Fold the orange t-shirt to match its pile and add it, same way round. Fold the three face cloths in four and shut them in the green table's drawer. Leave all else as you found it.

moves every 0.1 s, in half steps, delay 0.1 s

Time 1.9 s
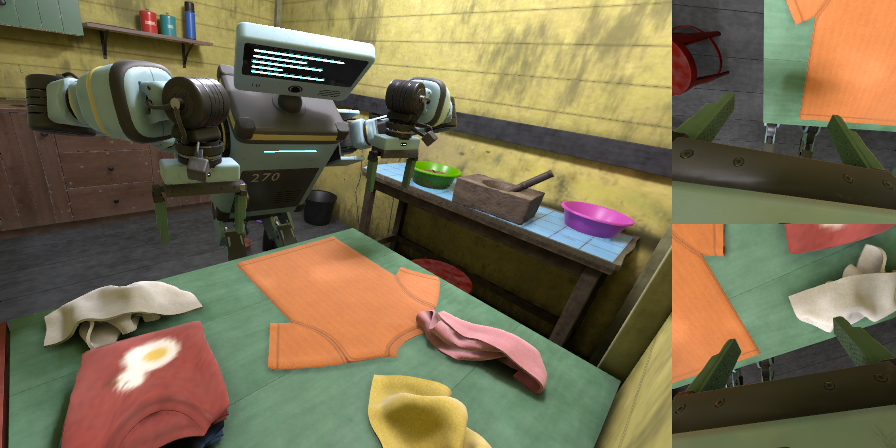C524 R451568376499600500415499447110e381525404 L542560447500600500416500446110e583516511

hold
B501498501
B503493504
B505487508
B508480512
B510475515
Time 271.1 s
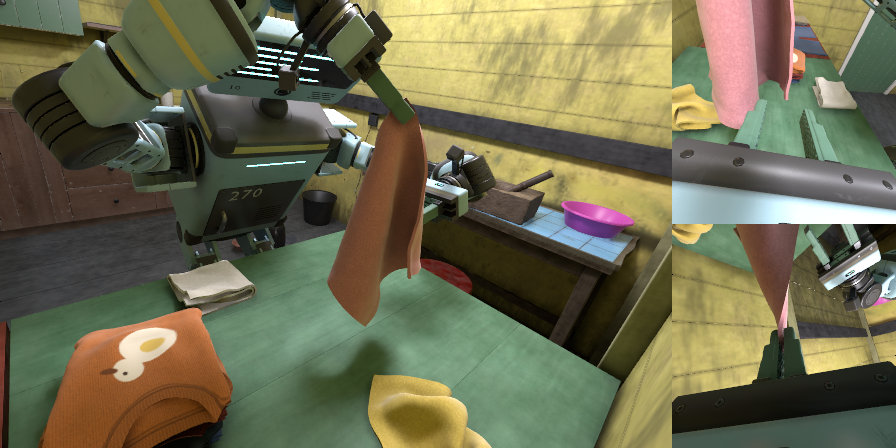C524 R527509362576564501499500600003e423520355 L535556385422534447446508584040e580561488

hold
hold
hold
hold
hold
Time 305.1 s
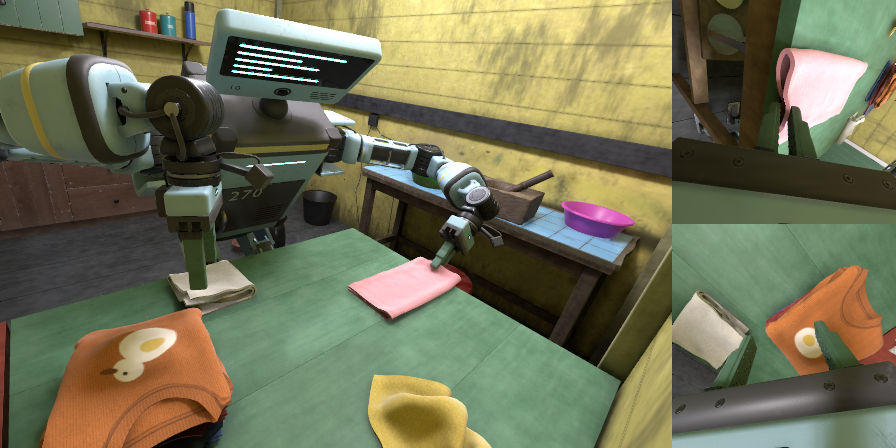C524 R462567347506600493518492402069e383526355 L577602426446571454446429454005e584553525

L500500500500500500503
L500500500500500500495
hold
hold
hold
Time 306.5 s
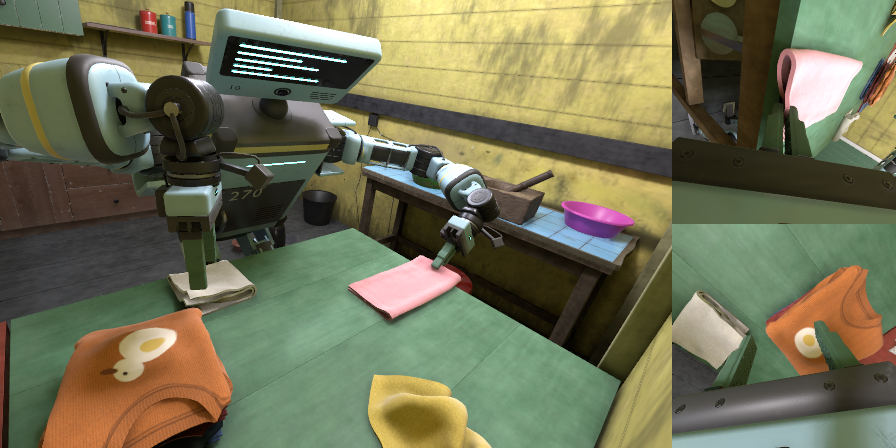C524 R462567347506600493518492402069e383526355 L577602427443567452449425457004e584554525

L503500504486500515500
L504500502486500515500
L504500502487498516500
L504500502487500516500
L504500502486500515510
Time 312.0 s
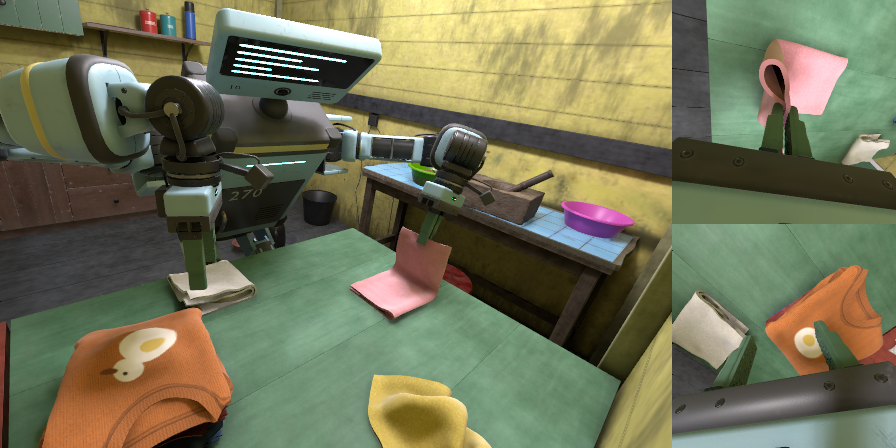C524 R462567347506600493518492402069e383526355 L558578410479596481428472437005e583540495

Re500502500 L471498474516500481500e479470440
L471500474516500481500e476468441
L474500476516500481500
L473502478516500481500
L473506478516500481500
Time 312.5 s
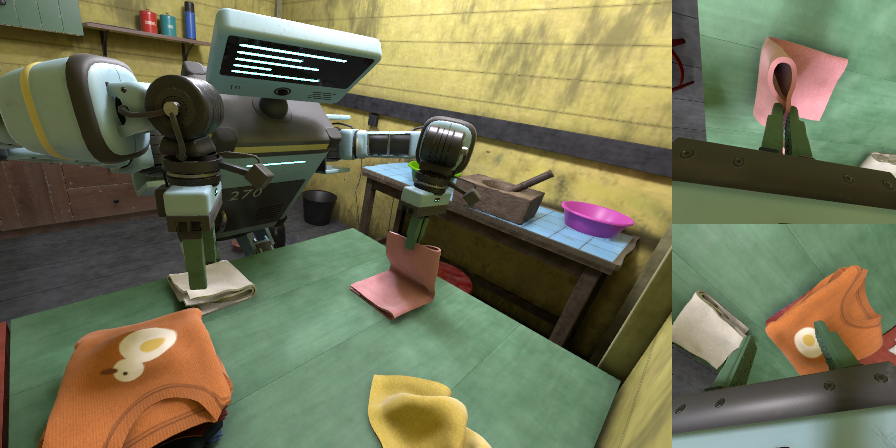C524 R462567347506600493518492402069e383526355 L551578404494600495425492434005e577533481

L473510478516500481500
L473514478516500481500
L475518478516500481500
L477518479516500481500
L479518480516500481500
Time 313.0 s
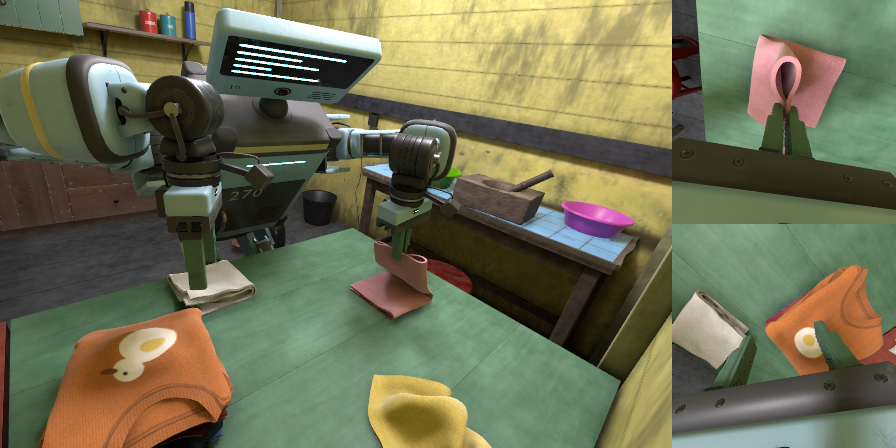C524 R462567347506600493518492402069e383526355 L543582397513598512426518435005e565530462

L479520483516500481500
L481522484516500481500e448488452
L482524487516500481500e445482454
L484524487516500481500e445488459
L486528488516502481500e441494457
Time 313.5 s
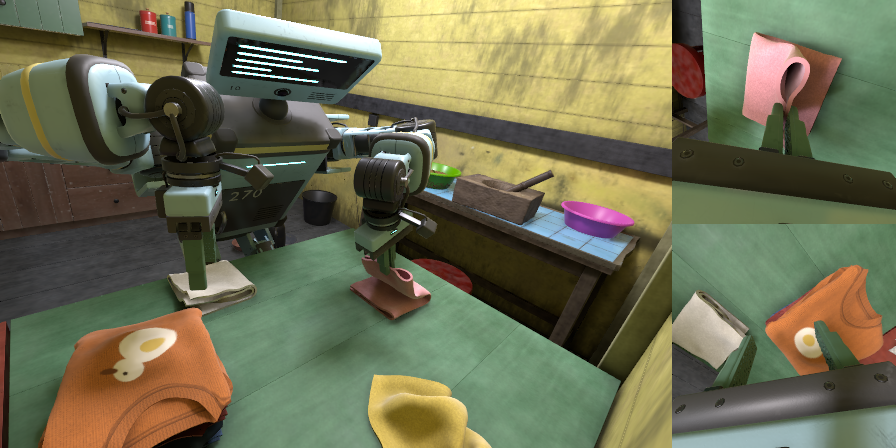C524 R462567347506600493518492402069e383526355 L539588394529592525431538439005e554528452

L487530489515502483500e445506459
L489532490514500485500
L494534495511500487500
L496532496508500488500
L496526498506500492500
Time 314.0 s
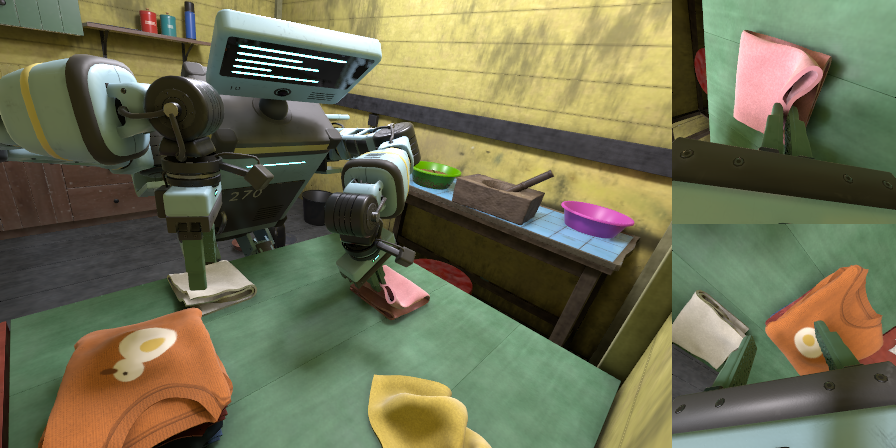C524 R462567347506600493518492402069e383526355 L536596391541584536437555445005e541532442

L496518498505500494500
L498510499
hold
hold
hold
L504502502
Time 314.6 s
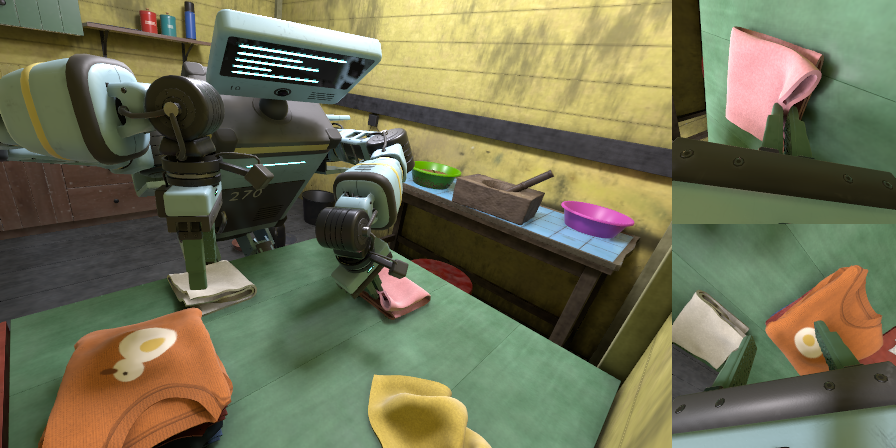C524 R462567347506600493518492402069e383526355 L536599391544581539439559446005e537535439

L506502505500500500510
L508502506500500500504
L507500504500500500506
L502496501
L495490497
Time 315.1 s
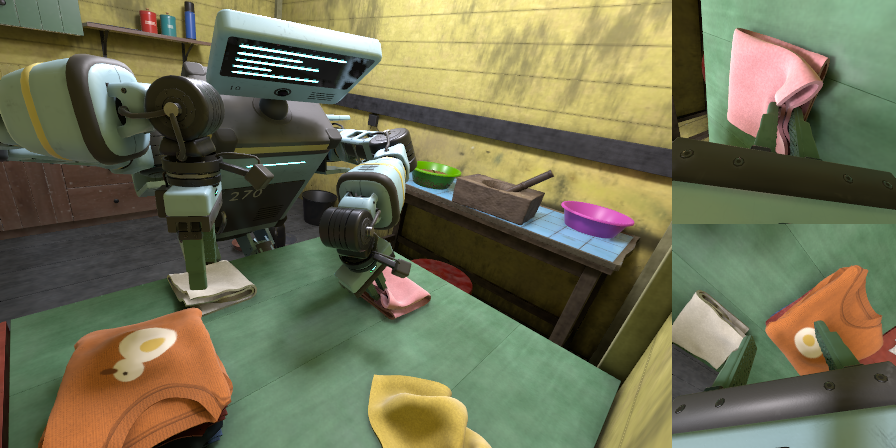C524 R462567347506600493518492402069e383526355 L537599392544581538439559446014e539535440

L492486494
L489486490499500502500
L489486490497500505500
L490486493497502505503
L492488494496502504500
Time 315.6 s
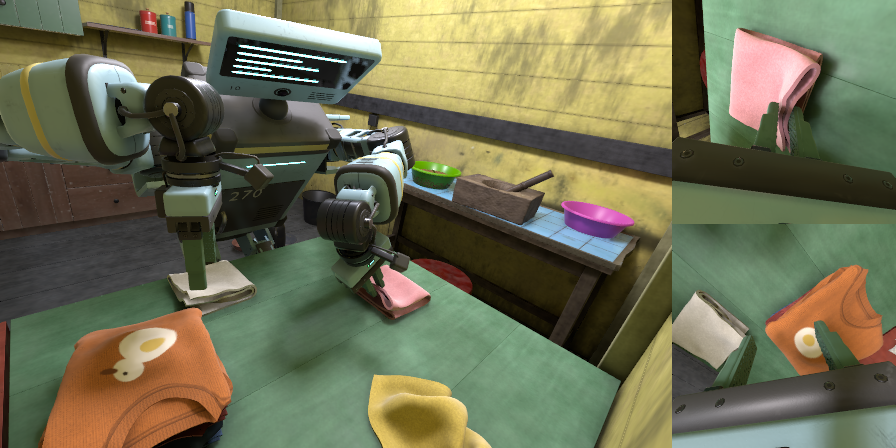C524 R462567347506600493518492402069e383526355 L535595390542583537437556446017e537533440

L492490494496500504500
L496492496
L497494496499500502500
hold
hold
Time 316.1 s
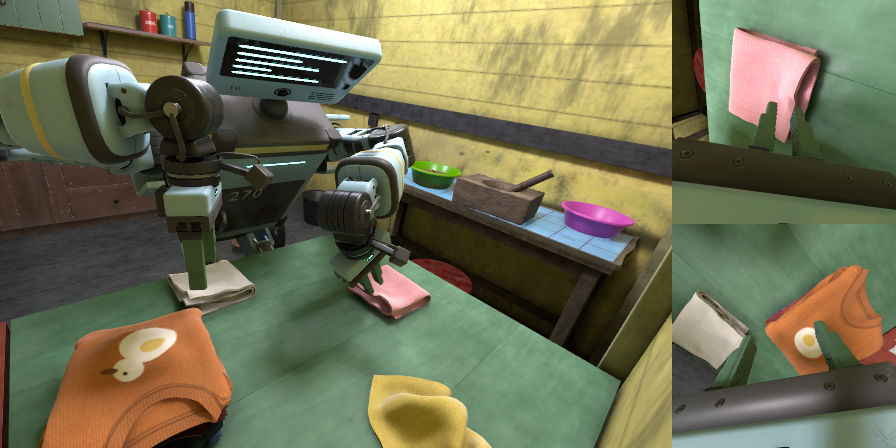C524 R462567347506600493518492402069e383526355 L533593388540585535436553445017e537532440

hold
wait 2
L500498500498504504503
L502494501497506505506
L505490503497508510500e516482513
L504488504496512513504e525482517
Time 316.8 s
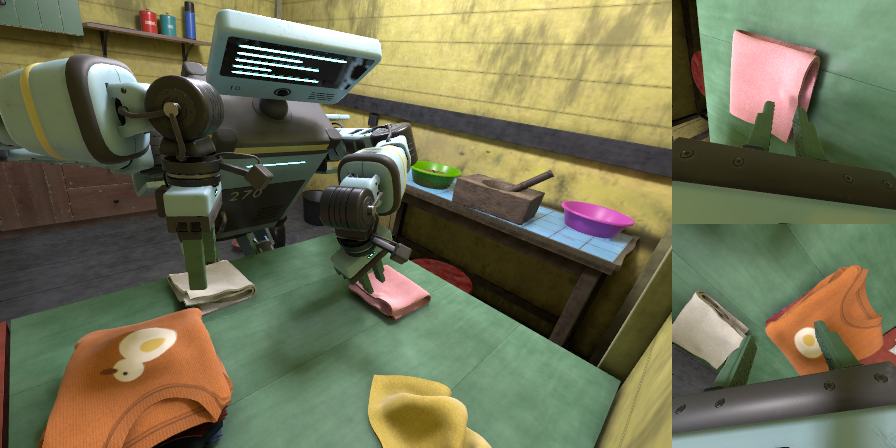C524 R462567347506600493518492402069e383526355 L534592389538587532431550447023e540530442

L506486505495516515500e533484523
L506486505495518515505
L508486506496516516500
L508488506495516518504
L508492506495516518500
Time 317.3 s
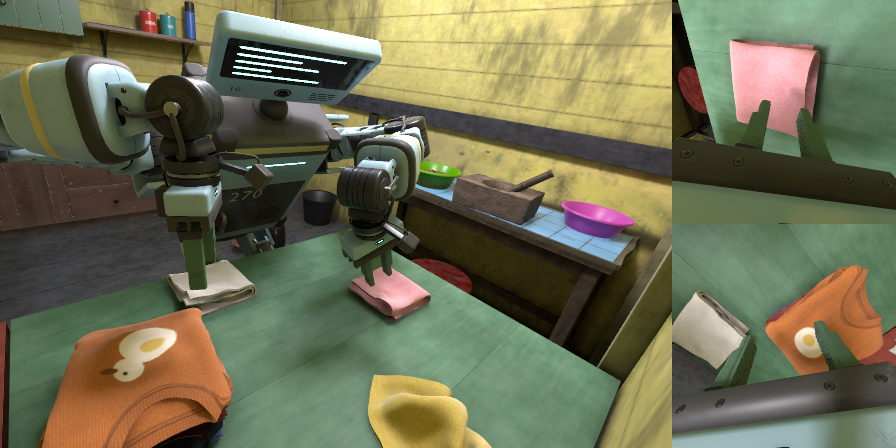C524 R462567347506600493518492402069e383526355 L535589390530592524419538456036e547527447

L508494506495518515505
L510496507495518515500
L510496507495518515505
L509500509496518513500
L509502509494520513504
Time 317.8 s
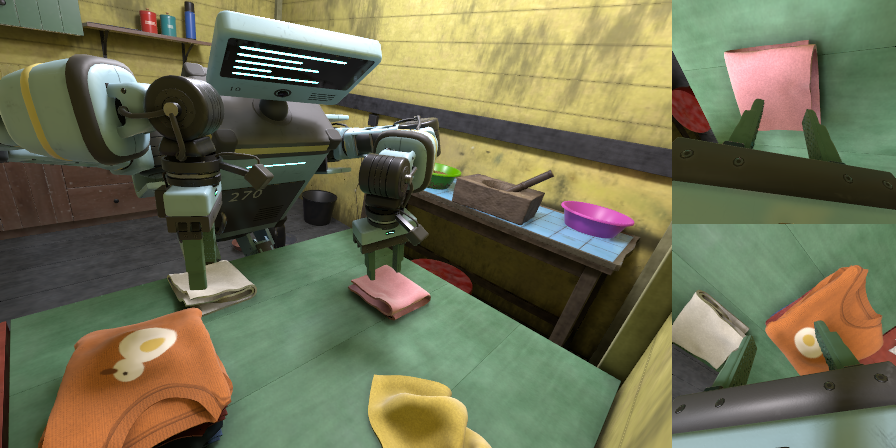C524 R462567347506600493518492402069e383526355 L538588392519597515408523469046e556527454

L512502508494520513500
L512502508495520511505
L511504510495520511500e524500528
L513504511494520513505
L513504509495520511500
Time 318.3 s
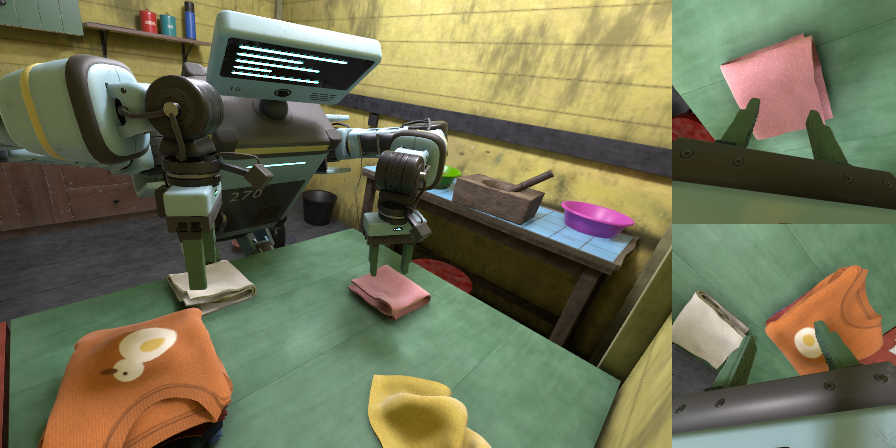C524 R462567347506600493518492402069e383526355 L541589395510599507401511487060e564529461

L513508509495522511504
L512508508495520511500
L511508510496516509500
L507506508496512507500
L506506505497508505500
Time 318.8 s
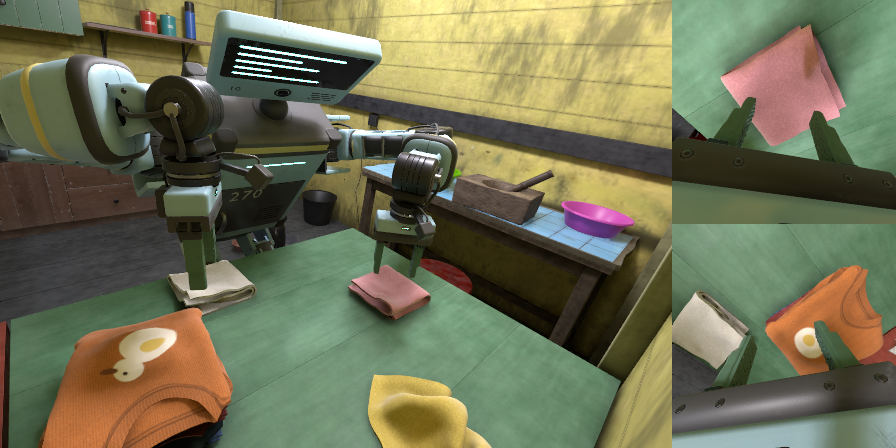C524 R462567347506600493518492402069e383526355 L544590397501600501400501505064e570532468

hold
hold
hold
R510502498 L500502500
R521502495500502500500
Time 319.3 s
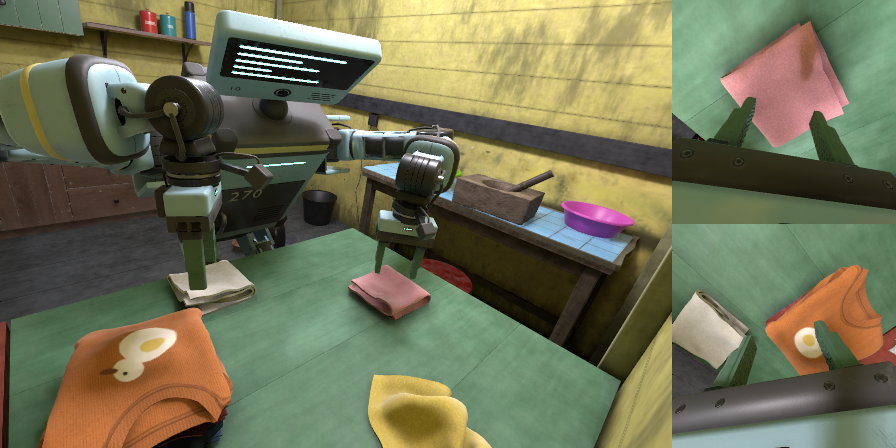C524 R463567347506600493518492402069e384526355 L544591398500600500400500507064e571533470

R534504490501504503500 L500504500
R546506489501502503497 L500506500
R555510488502502501500 L500508500
R561510486503504499497e559490494 L500508500
R560510488502504501500e560488497 L500506500
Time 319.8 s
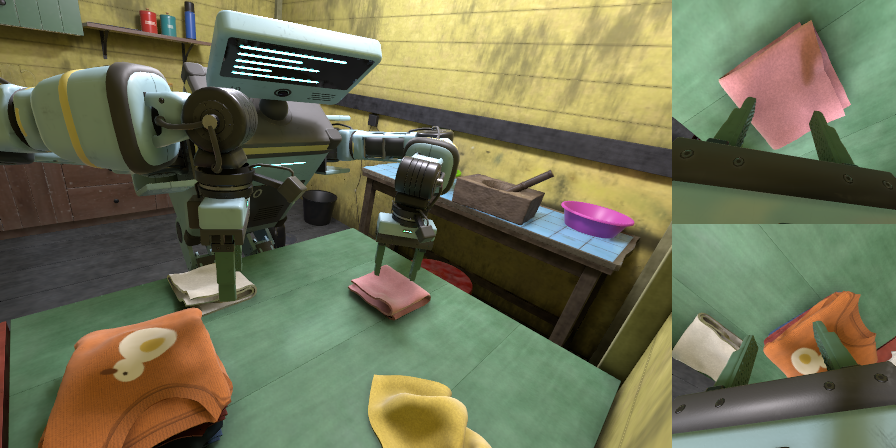C524 R476569343504600495515494401064e397524352 L544593398500600500400499507064e571534470

R562510488500504500500 L498506499
R562512488500504500500 L498508499
R562512488500504500496 L500508500
R561512490500502500500 L500506500
R562512493502502501500 L500508500
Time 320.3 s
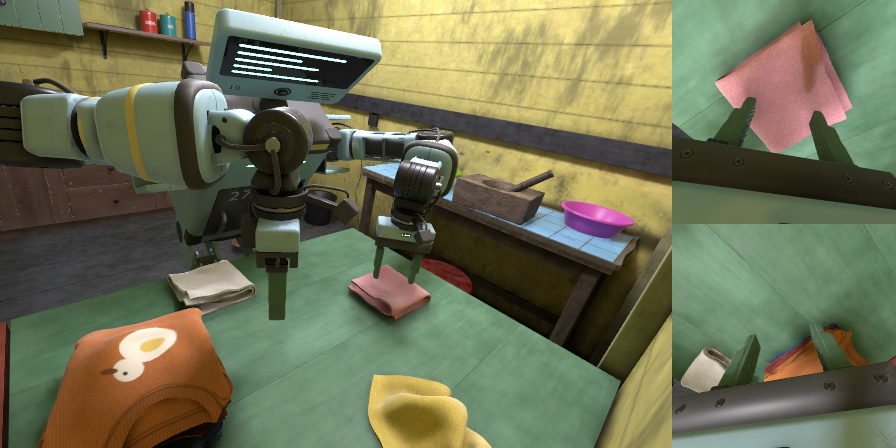C524 R491572341503600495512495401060e411524352 L544594398500600500400500507064e571535470

R562514493500504500500 L500508500
R562516493 L500508500
R562514493499504497500e560502514 L500506500
R561516495499504497497 L498506499
R561516495497504496500 L500506500498502499500
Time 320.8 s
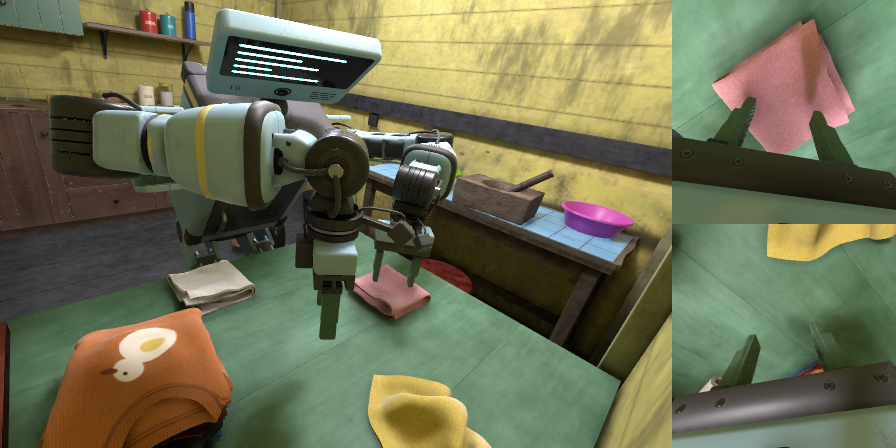C524 R508576339503600496509496401060e429525355 L544597398500600500400500507064e571536469

R563518496 L500508500
R562518497498504499500 L500508500500500500500
R559520498498504499500 L498506499
R555520498499504497500 L498506499
R549516500 L500506500
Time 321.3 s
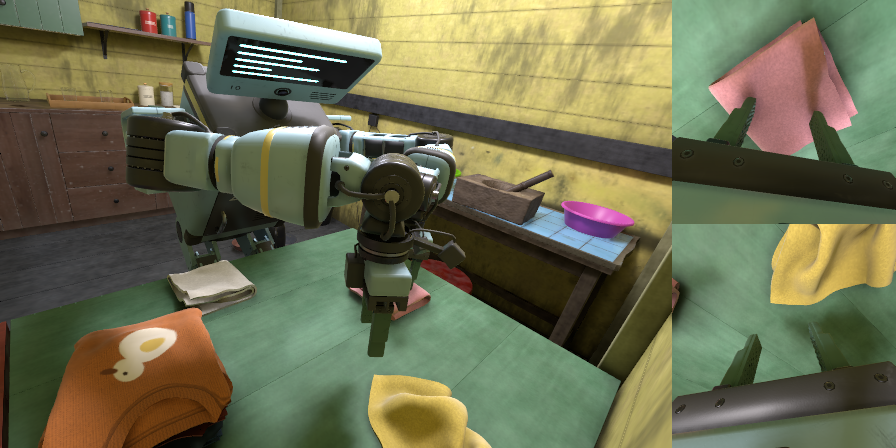C524 R525581338504600495506494400057e446530361 L544598397500600500400500508064e571537469

R538512499496502498500 L500504500
R525508499 L500502500
R512504499
hold
hold
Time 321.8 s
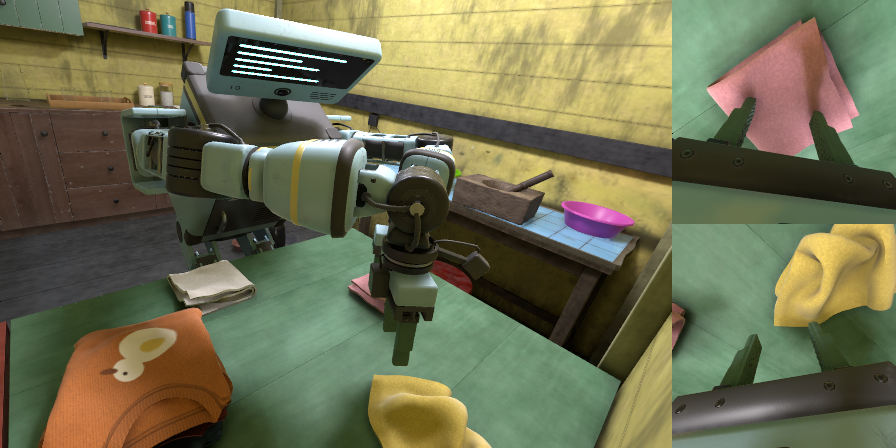C524 R532584338505600493504493400057e456533367 L544599397500600500400500508064e571537469

hold
R500500500 L500504500
L500508500
L500510500
L500510500
L500508500
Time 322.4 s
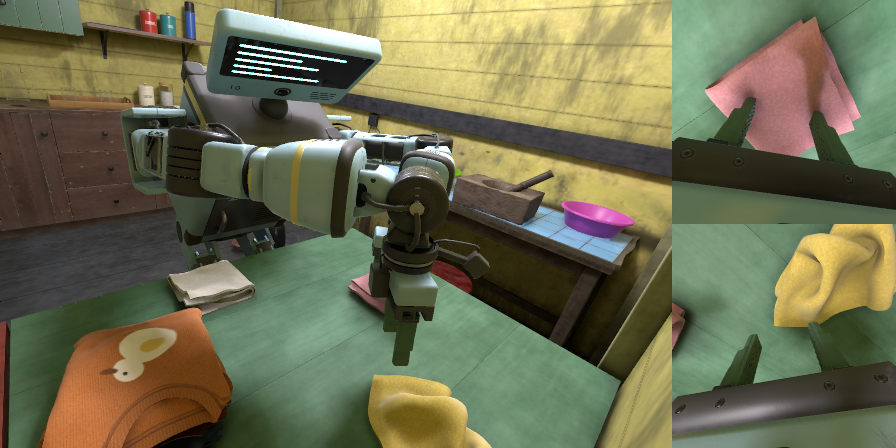C524 R532584338505600493504493400057e456533367 L544601397500600500400500508064e572538469

L500506500
hold
hold
L498502504500498500500
L496502507500494500500
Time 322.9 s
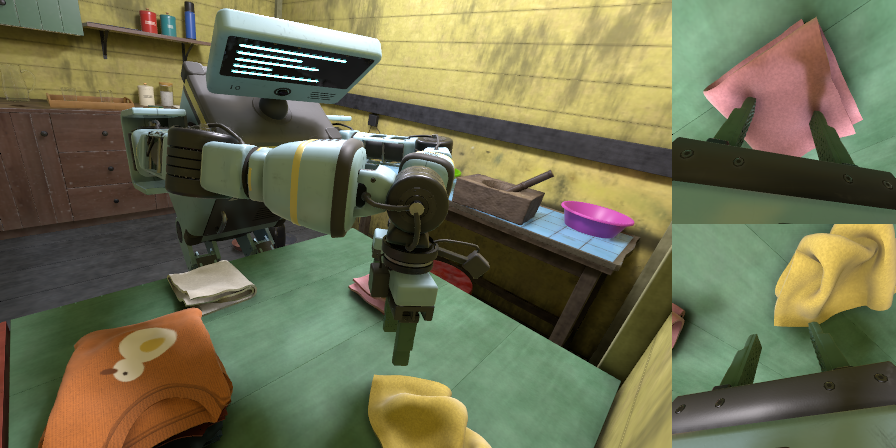C524 R532584338505600493504493400057e456533367 L544601398500600500400500507064e572539469

L494502513500488500500
L490502520500484500500
L487502525500478500500
L483502529502472501500
L481504533502468501500
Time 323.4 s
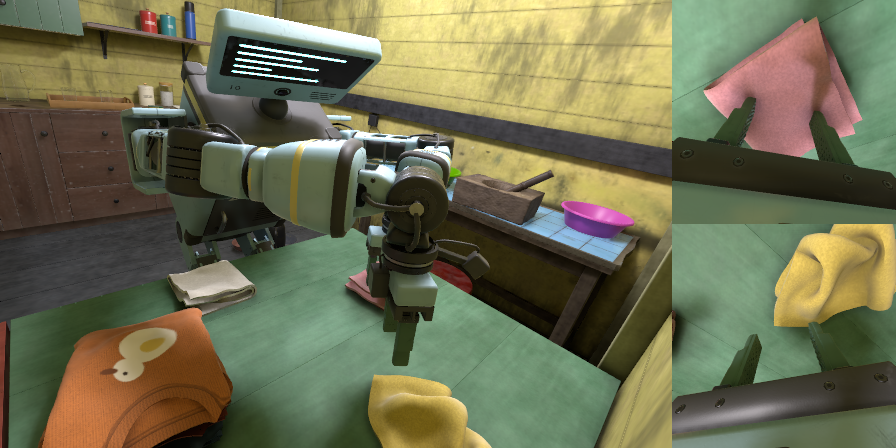C524 R532584338505600493504493400057e456533367 L541601403500600499401500490064e573538472

L480504535502466501500
L482502536500466500500
L480502535500468500500
L480504535502468501500
L480504535502468501500
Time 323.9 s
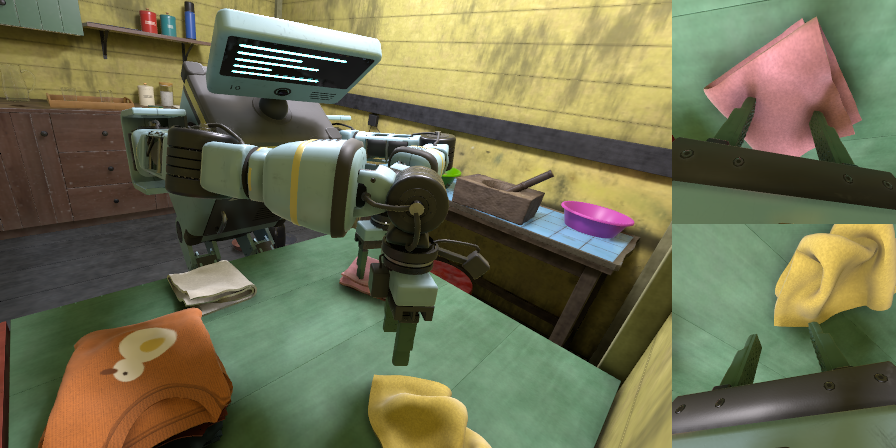C524 R532584338505600493504493400057e456533367 L536601411500600499407500463064e576537476

L481502538502468501500
L481502538502468501500
L480504535502468501500
L480504535500466500500
L480502535500466500500
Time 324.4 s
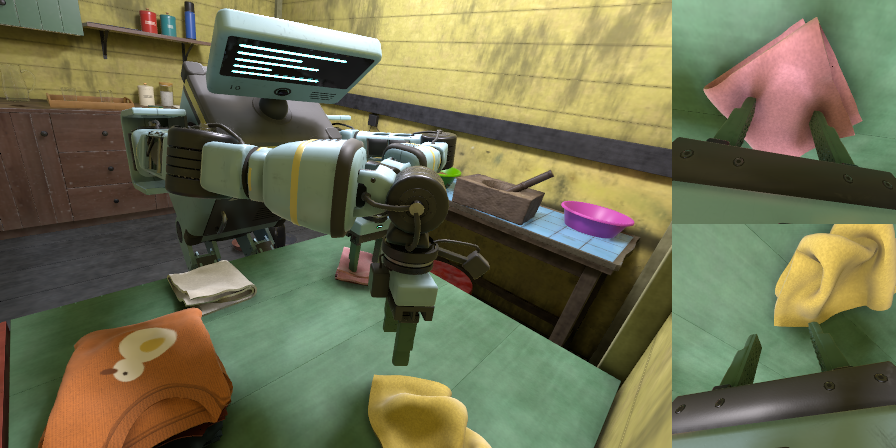C524 R532584338505600493504493400057e456533367 L531602420500600499422500437064e577537480

L480502535502468501500
L482504536502468501500
L482504536502468501500
L480502535500468500500
L480502535500468500500
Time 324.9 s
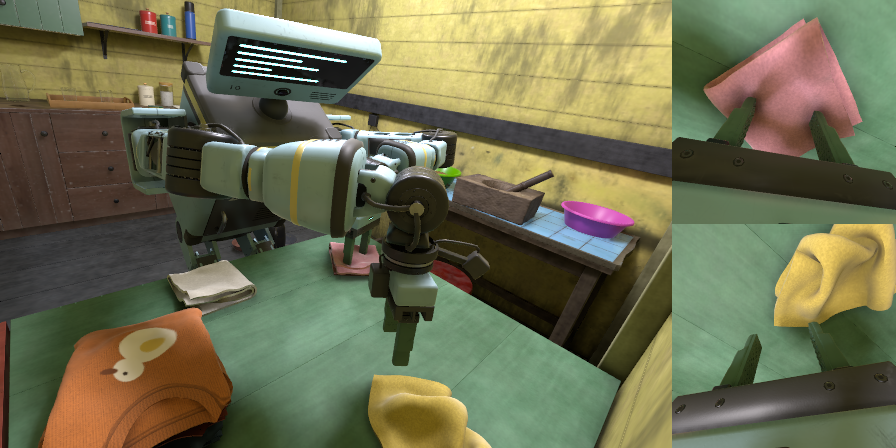C524 R532584338505600493504493400057e456533367 L525601429500600500445500417064e579536484

L480504535502466501500
L482504536502466501500
L482502536502468501500
L480502535502468501500
L481502533500470500500
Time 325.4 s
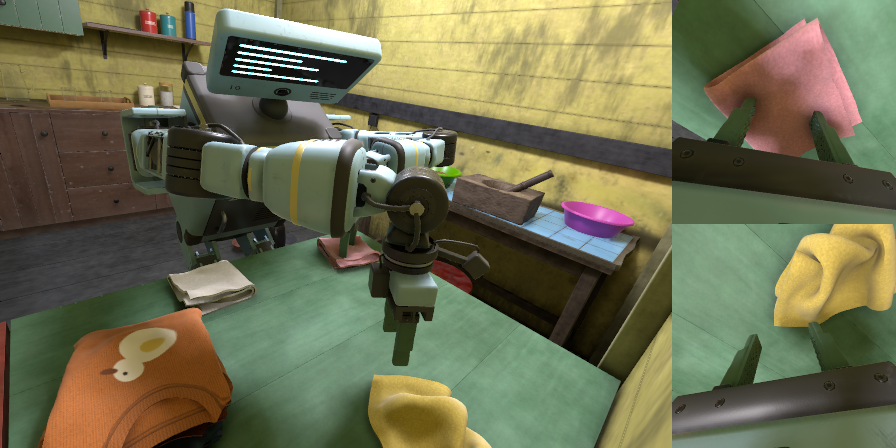C524 R532584338505600493504493400057e456533367 L519601439500600500475500403064e580536486

L483502529500474500500
L488504523502480501500
L492502516502486501500
L495502511500490500500
hold
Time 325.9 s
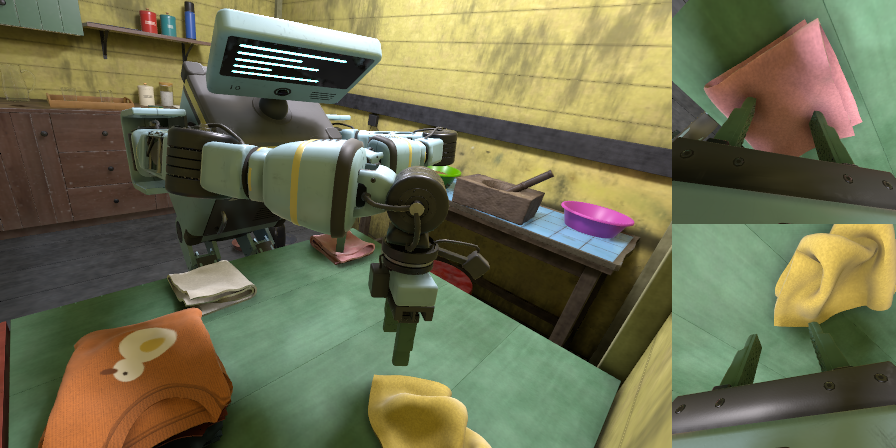C524 R532584338505600493504493400057e456533367 L517601444500600500491500400064e580536487

hold
hold
R501504498502504501497 L501490503
R499510497502506501493 L502478501502500501500
R499518497504510502500 L503468499502504501500
R498524495504514502495 L506462496500508500494
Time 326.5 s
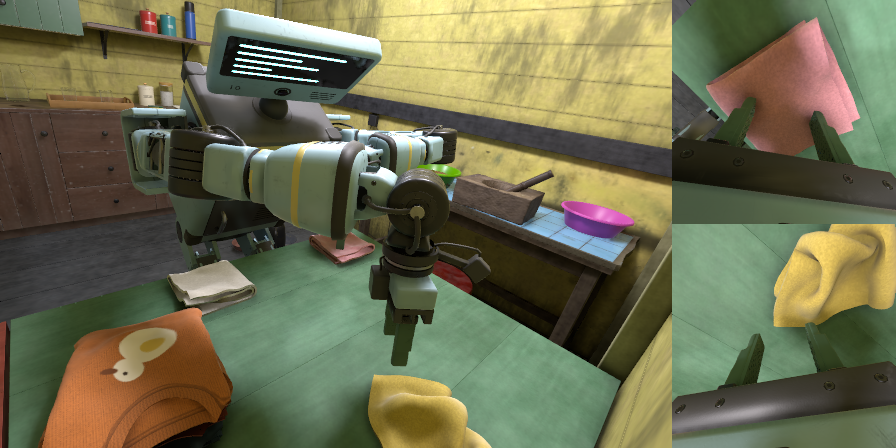C524 R532585337505600494502494400050e457534367 L517599445500600500492500400064e580534488

R498528495504516502500 L510462494500514500496
R496530494504518502496 L513466493500522500494
R496530494505518503500 L513472491500526500500
R496530496505518503496 L517476488503526499496
R497528496504516502500 L521482486503524499500
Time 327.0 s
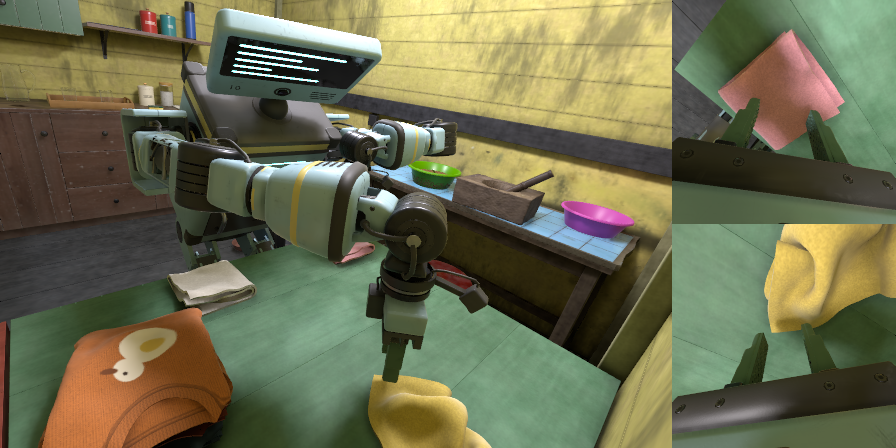C524 R531592336502600497487498401041e459538368 L519590443500600500476500403056e580530490

R498526495504514502500 L520488488500520500500
R499520497504512502500 L518494491500516500500
R499512497502508501500 L513496493500512500500e500496504
R499506497500504500500 L507498495e499496502
R498504499500502500497 L501500498500502500497e501496503
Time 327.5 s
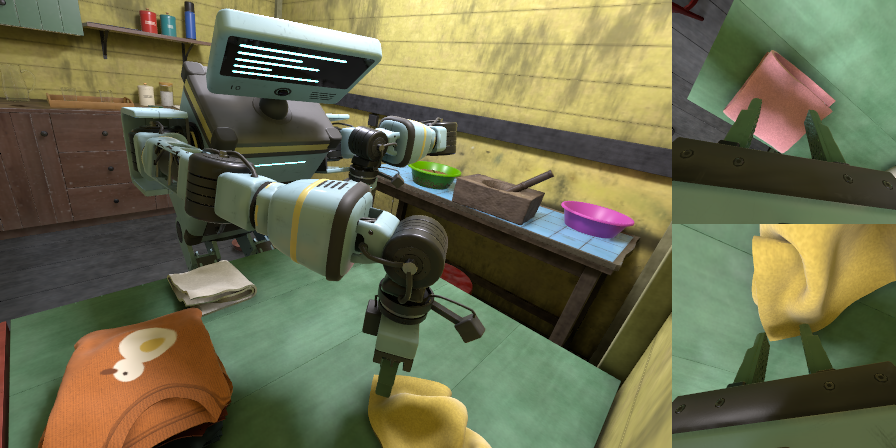C524 R531598335500600500475501403037e461542370 L524586440500600501459501409052e580530492

R500500500500500500497 L500502500500500500497
hold
hold
R500500500
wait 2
R500506500
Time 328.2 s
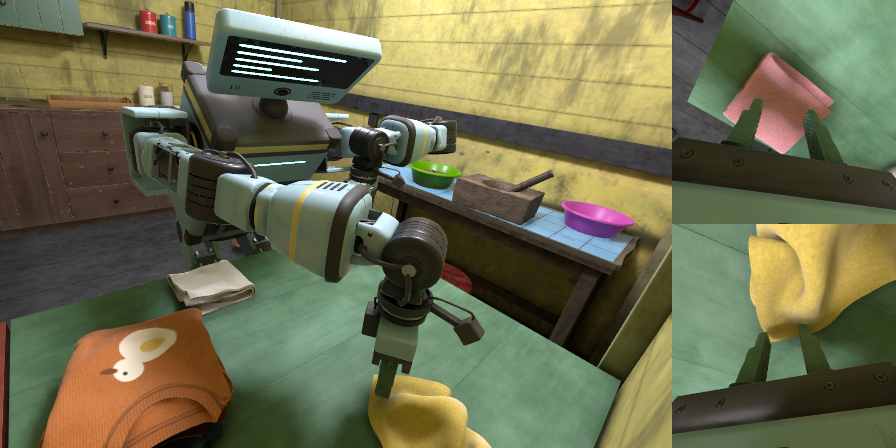C524 R530598335500600500474501403034e461543370 L524586440500600501459501409049e580529492

R500516500
R500522500
R498522499
R498522499
R500522500
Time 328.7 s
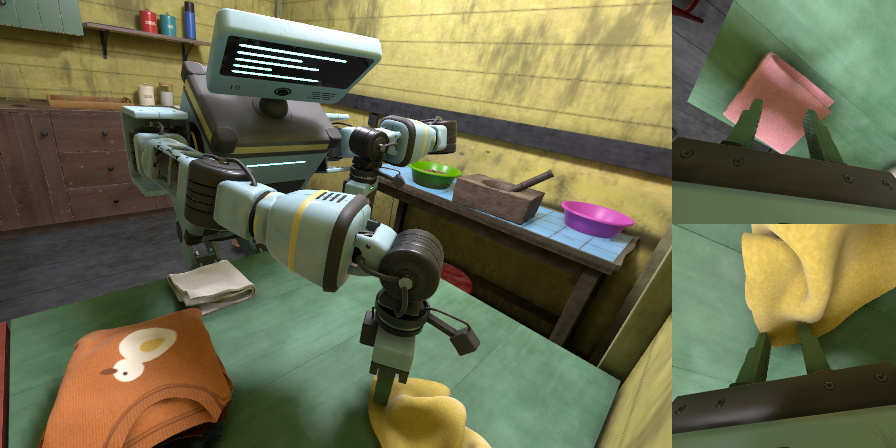C524 R530603335500600500474501403034e461545369 L524586440500600501459501409049e580530492

R500520500
hold
R500512500
R500510500
hold
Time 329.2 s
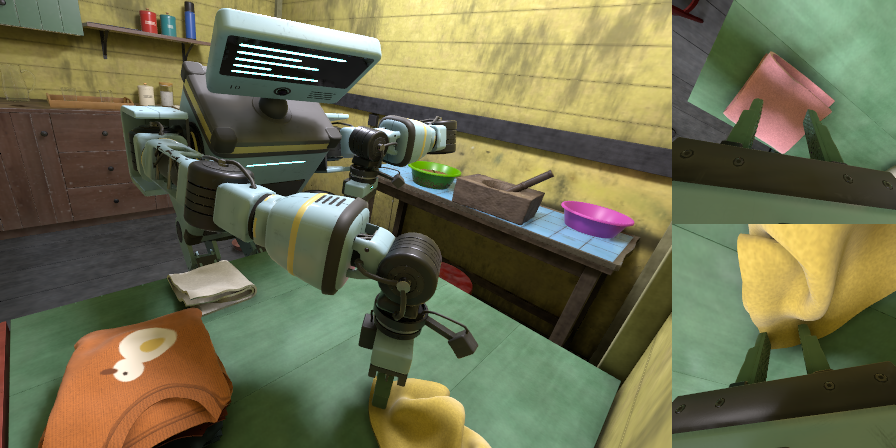C524 R530604335501600500474500403034e461546369 L524586440500600501459501409049e580530492

R500508500
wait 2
R500506500500500500496
hold
R499508497
L500500500
hold
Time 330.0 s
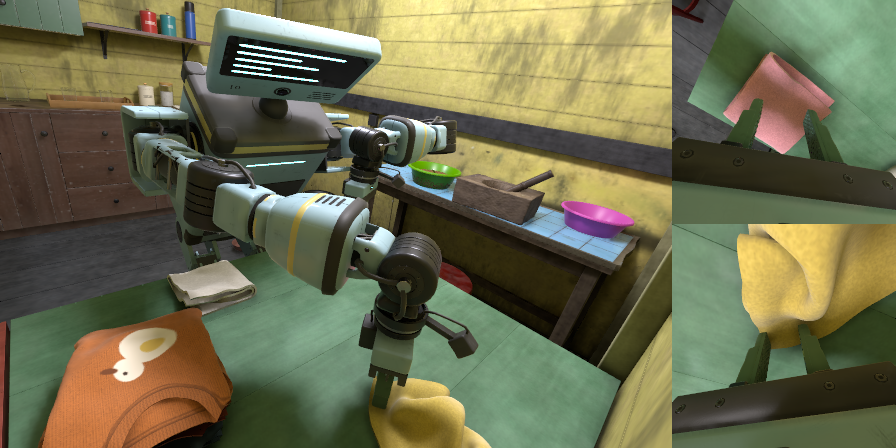C524 R530604335501600500474500403032e461546369 L524586440500600501459501409049e580530492

R500506500
R500506500502500501496
R501508498
hold
hold
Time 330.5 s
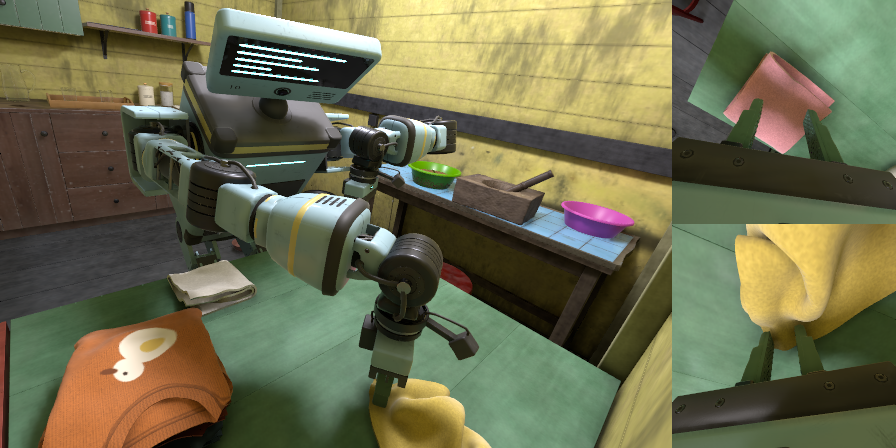C524 R530604334500600500474500403026e462546370 L524586440500600501459501409049e580529492

R500506500500500500496
R499506497
hold
R500508500
R498508499500500500496
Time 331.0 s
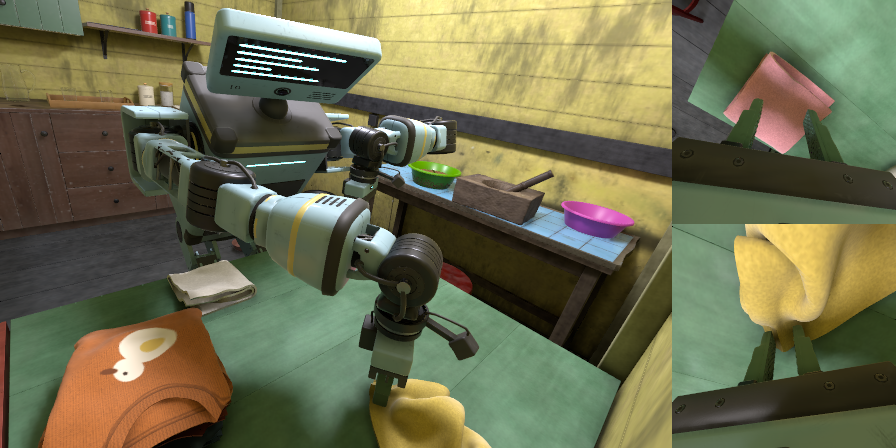C524 R530604334500600500474500404022e462546370 L524586440500600501459501409049e580529492

R499508497
hold
R498506499
R499506497500500500496
R499508497
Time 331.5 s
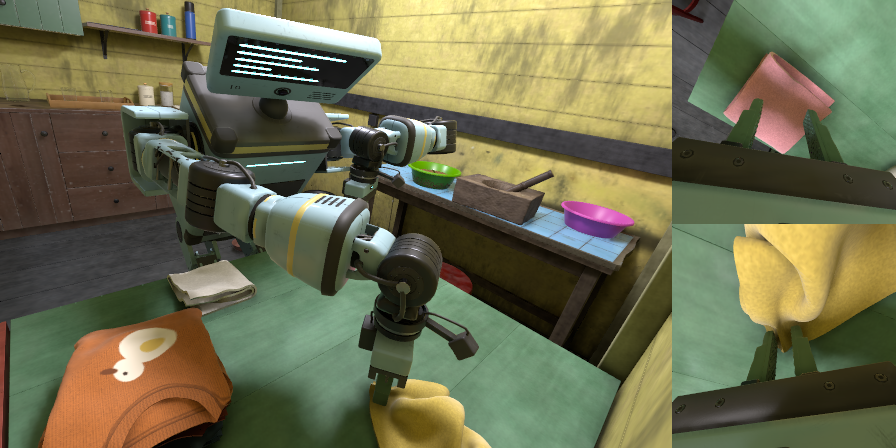C524 R530604334501600500474500403014e461546369 L524586440500600501459501409049e580530492

hold
hold
R499506497502500501496
R499508497
R499508497
hold
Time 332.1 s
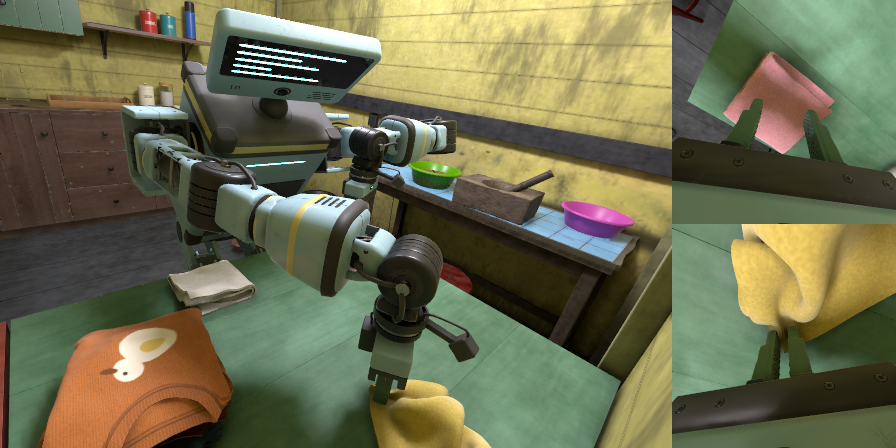C524 R530604334501600501474501404011e462546370 L524586440500600501459501409049e580529492

R499508497499500502497
hold
R499506497500500500500
hold
R499508497500500500497
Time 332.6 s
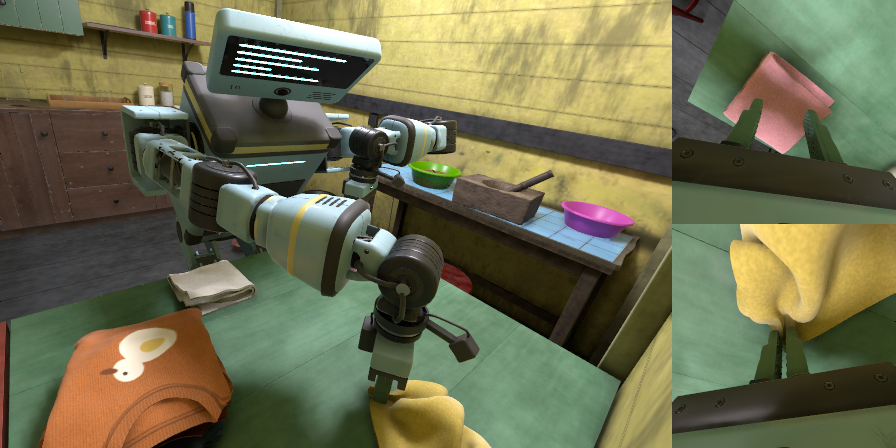C524 R530604333500600500474500403007e462546370 L524586440500600501459501409049e580529492

hold
hold
R501506498
hold
R499508497
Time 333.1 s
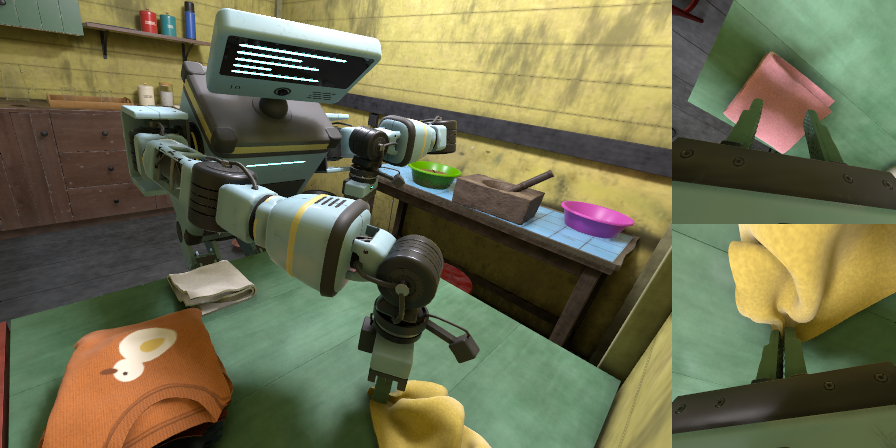C524 R530604333500600500474500403004e462546370 L524586440500600501459501409049e580529492

hold
hold
R499506497
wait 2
R498502499 L504498497499504502500
R497496501 L509494496497508501500
R498486504499500497500 L514490494495512502500
R499476506500500496500 L520486492492516503500
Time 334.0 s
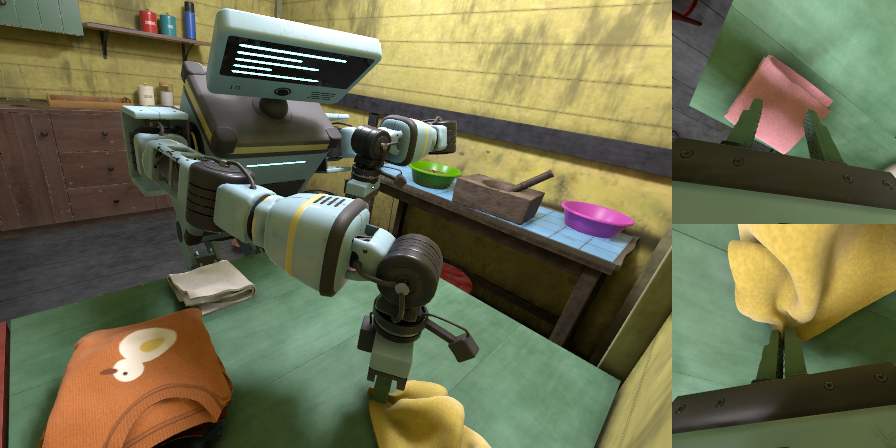C524 R530603333500600500474500403004e461546369 L525586439500600499455499411049e581530493

R496468507500502496500 L524484492491520504500
R496468509500502496500 L527482491491522504500
R498466508500502496500 L525482490491522504500
R498466508500502496500 L525482490489522504500
R497466510500504496500 L525484490489522504500
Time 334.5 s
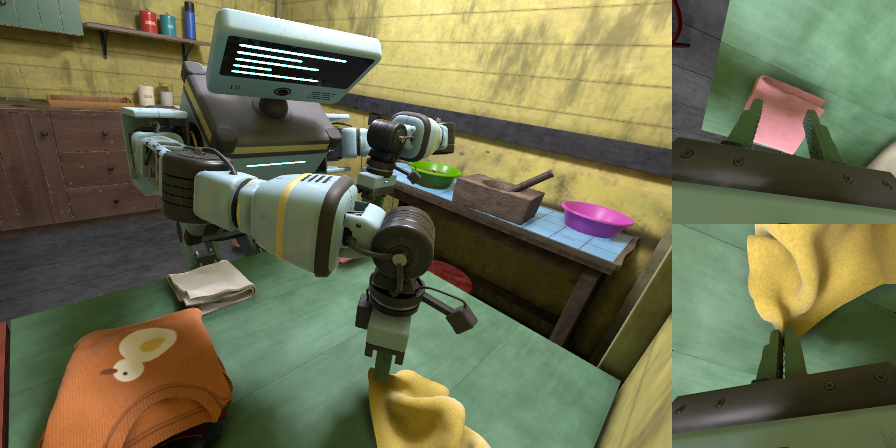C524 R529594335505600499473501404004e455541365 L532581437494599491439490422049e583532501

R496468509502504496500 L523484489491522504497
R496468509502504496500 L523484489491524504500
R496468509500504496500 L523484489491524504500
R497466510500504496500 L522484491491522504500
R497468510502504496500e484478496 L521486490489522504500
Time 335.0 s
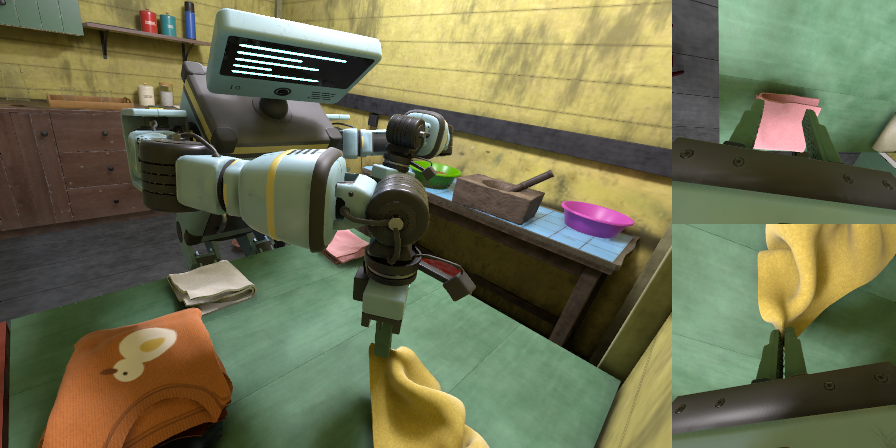C524 R528585338509600499469502405004e450536362 L539576434487598484424480438046e584534508

R496468512502504496500 L519486489489522504500e502504519
R496468512500506496500 L519486489491522504500e501500516
R496466509500506496500 L520486488491522504500
R496470509502504496500 L517490488491522504500
R497466510502504496500 L515488488489524504500
